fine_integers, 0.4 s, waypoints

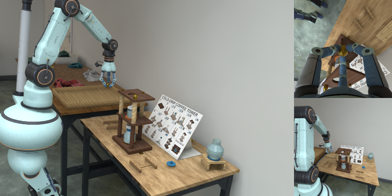R 410 81 349, 1 1 -100, 100 5 1, 17, tips 0 -16 146, 15 8 145, -14 8 146. Base. Camera -340 -1540 839, 52 80 -30, 85 -52 9
40984,8148,34887,21644,22712,178,1716,0,-1638,14569,1454,829,14547,-1443,826,14565,0,0,0

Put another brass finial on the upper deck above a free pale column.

44063,3728,37709,21640,22710,122,223,0,-363,13971,-215,-6,13649,273,-177,13562,9,2,0
